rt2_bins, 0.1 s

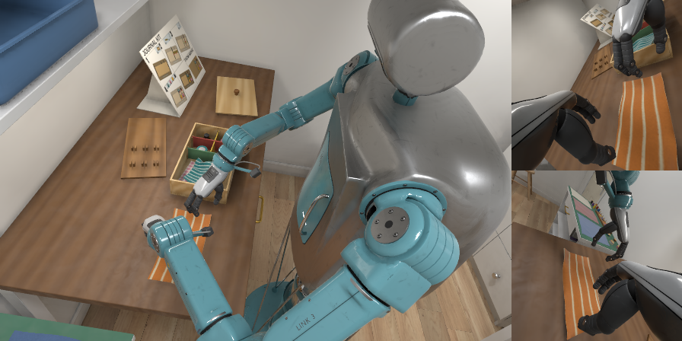R 388 -66 101, 1 1 -100, 68 74 1, 55, tips 15 12 124, 21 82 125, 4 82 125. L 472 86 101, 1 -1 -100, -71 71 -1, 56, tips 15 -11 124, 21 -82 126, 4 -82 126. Base. Camera 275 517 853, -1 -72 -70, -98 -12 14

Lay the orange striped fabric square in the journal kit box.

0 127 129 128 129 129 131 107 128 128 128 128 128 128 128 128 128 129 128 129 128 129 125 106 128 128 128 128 128 128 128 128 128 128 128 128
